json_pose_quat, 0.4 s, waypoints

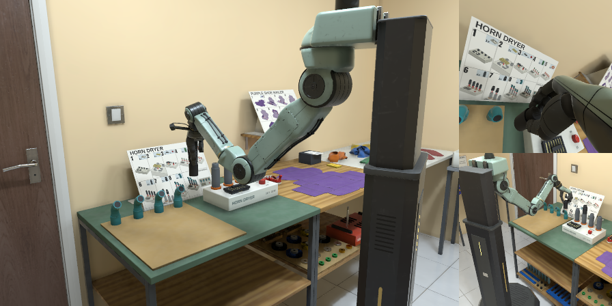R 737 -209 234, 0 -2 -100, 63 -78 2, 24, tips 19 35 148, 32 77 150, 9 79 151, -14 52 67. Base. Camera -232 968 584, 54 -82 -21, -84 -55 -2
{"arm": {"position": [0.737, -0.209, 0.234], "rotation": [0.012, 0.942, 0.334, -0.003], "gripper": 0.024, "thumb": [0.019, 0.035, 0.148], "index": [0.032, 0.077, 0.150], "middle": [0.009, 0.079, 0.151], "ring": [-0.014, 0.052, 0.067]}, "base": [0.000, 0.000, 0.000]}

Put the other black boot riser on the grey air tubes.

{"arm": {"position": [0.709, -0.341, 0.302], "rotation": [0.026, 0.930, 0.366, -0.005], "gripper": 0.010, "thumb": [0.022, 0.064, 0.138], "index": [0.029, 0.062, 0.145], "middle": [0.008, 0.061, 0.143], "ring": [-0.014, 0.051, 0.067]}}
